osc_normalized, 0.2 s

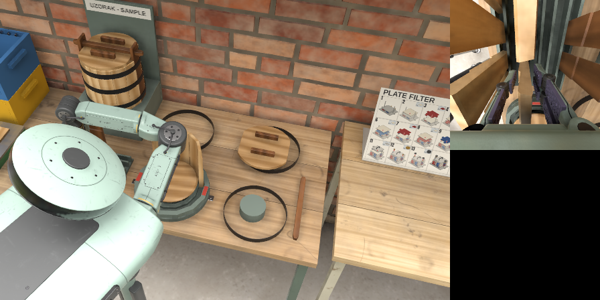R 429 426 151, 0 0 -100, 93 36 0, 33. Base. Camera -174 -586 1423, 56 36 -75, 57 -82 3

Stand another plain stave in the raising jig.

[-0.002, -0.001, -0.041, 0.000, 0.000, 0.000, 0.46, 0.000, 0.000, 0.000]
